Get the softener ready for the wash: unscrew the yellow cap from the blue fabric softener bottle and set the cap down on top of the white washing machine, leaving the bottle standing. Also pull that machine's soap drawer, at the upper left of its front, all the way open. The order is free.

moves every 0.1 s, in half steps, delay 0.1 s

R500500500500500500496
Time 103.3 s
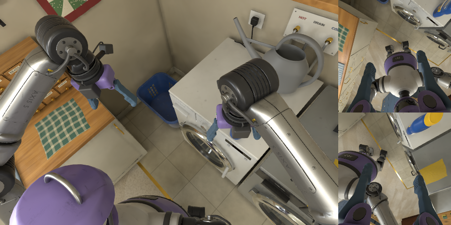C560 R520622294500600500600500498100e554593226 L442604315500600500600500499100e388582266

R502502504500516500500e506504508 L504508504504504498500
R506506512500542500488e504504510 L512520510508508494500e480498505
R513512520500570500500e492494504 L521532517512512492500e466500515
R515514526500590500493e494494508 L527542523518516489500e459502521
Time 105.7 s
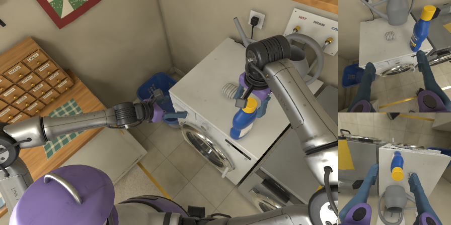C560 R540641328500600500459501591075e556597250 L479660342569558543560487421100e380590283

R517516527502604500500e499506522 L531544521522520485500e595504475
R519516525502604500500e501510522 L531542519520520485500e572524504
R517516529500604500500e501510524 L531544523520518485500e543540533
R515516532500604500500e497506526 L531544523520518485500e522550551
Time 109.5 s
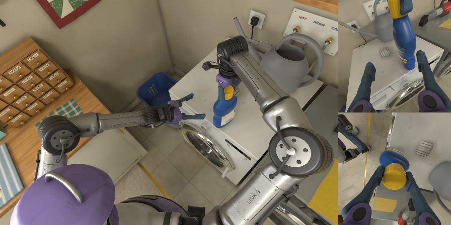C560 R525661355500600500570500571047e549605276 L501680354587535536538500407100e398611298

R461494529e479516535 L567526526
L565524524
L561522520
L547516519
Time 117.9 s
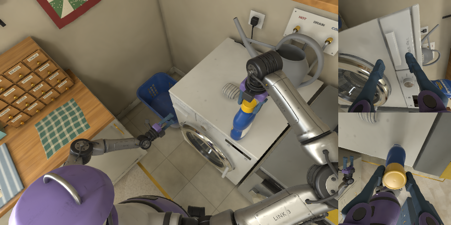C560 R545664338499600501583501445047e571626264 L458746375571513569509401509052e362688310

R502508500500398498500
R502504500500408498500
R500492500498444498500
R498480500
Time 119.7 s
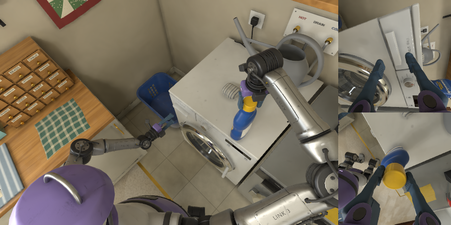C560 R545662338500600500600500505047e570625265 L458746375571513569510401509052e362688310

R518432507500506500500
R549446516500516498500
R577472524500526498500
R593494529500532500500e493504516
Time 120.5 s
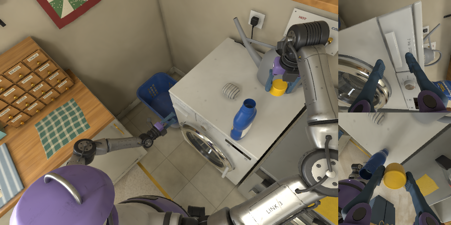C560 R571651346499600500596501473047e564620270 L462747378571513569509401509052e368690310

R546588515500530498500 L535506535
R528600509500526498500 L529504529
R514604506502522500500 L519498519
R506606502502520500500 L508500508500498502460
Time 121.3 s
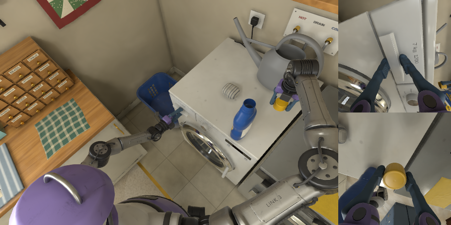C560 R583692351500600500580500440047e570633272 L471748387571514569510401509024e383693307

R502602502500510500500e493514516 L500498500500500500500
R500602500500506500500e491516522
R502582500e491514520
R500552500e494510510
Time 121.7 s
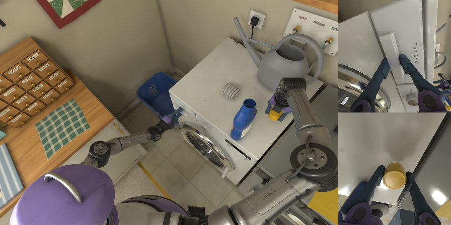C560 R584715351501600500574499433047e568637276 L471748387571514569510401509023e383693308

R500526500
hold
hold
R500502500500500500525 L496498498
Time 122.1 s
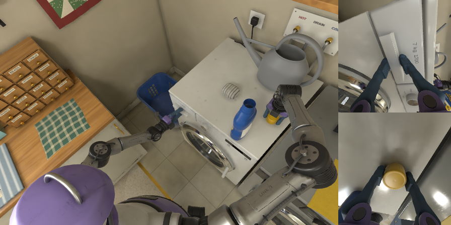C560 R584722351500600500574500433047e568638277 L471748387571514569510401509023e383693307

L486498486
L469498471
R500500498 L453500453
L440498442
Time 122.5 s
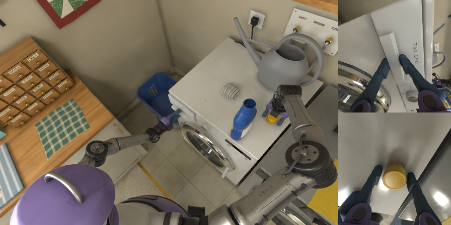C560 R584722351500600500574500433071e568639278 L468748384571513570510401509023e377692309

R500496500 L434498436
R500488500 L434498436
R500456500 L436498436
R500424498 L434498436
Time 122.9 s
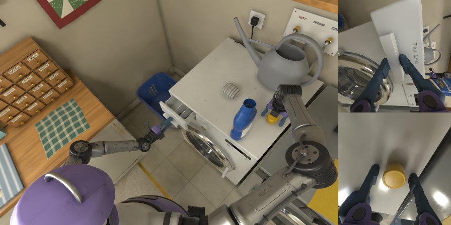C560 R584720351500600500574500433072e568637276 L453748369570513570510401509023e354690308

R502410496 L434498434
R506408492 L438498440
R513404482 L455498455
R517410475 L471498471
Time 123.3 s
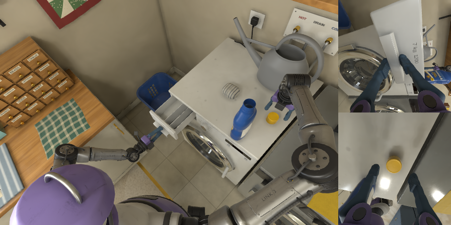C560 R584703350500600501574500433072e568631273 L440748357571513570509401509023e342689305

R512448486 L481498481
R504486496 L486498484
R500502500 L492498490
L494498494
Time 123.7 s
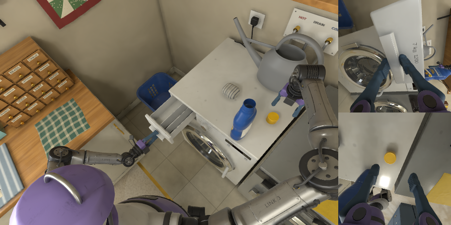C560 R587691347500600500574500433072e569627269 L435748353571513570509401509023e337689303

hold
hold
L496498494498502502527
hold
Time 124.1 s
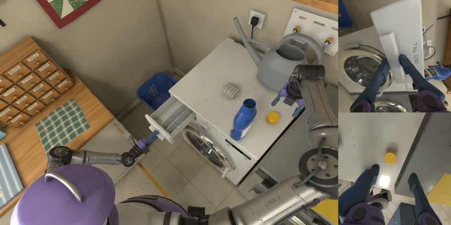C560 R587691347500600500574500433072e569627269 L435748353571513570509401509023e337689303

L496498496
L498502500498500502500
hold
L500502498
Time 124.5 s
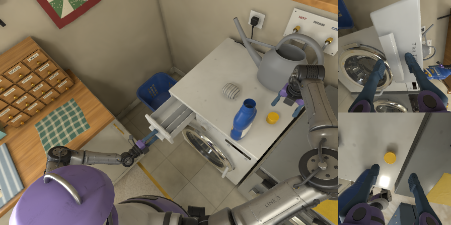C560 R587691347500600500574500433072e568627269 L435748352571514569510401509050e336688303

L484500485
L467496469
L463484461
L465468463
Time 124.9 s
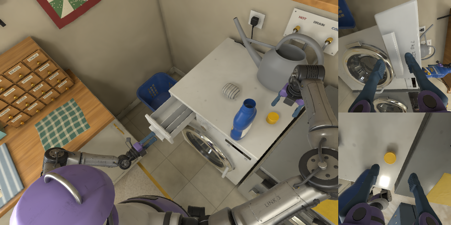C560 R587691347500600500574500433072e568627269 L430747348571514569510401510050e333688301

L469452469
L475444477e462460489
L486462486
hold
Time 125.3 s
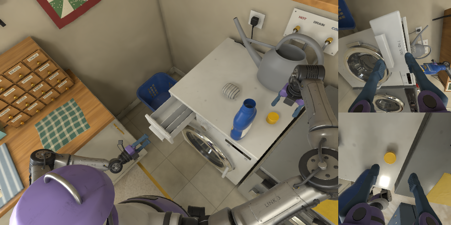C560 R587691347500600500574500433072e569627269 L424737341571514569510401510050e323681297

hold
hold
hold
hold
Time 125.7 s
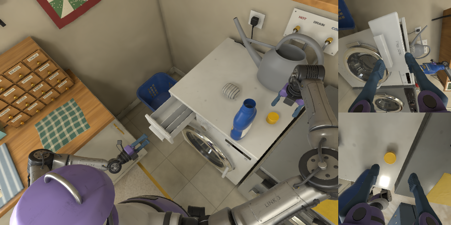C560 R587691347500600500574500433072e568627269 L424737341571514569510401510050e322680297

hold
hold
hold
hold
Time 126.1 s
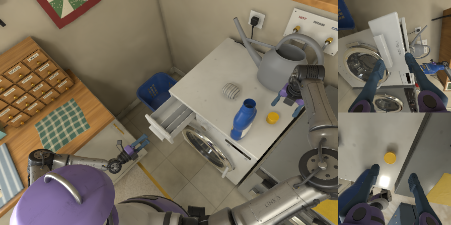C560 R587691347500600500574500433072e568627269 L424737341571514569510401510050e322680297

hold
hold
hold
hold
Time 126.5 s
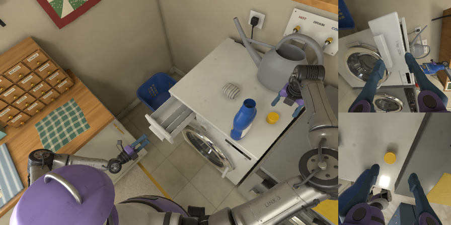C560 R587691347500600500574500433072e568627269 L424737341571514569510401510050e322680297

done
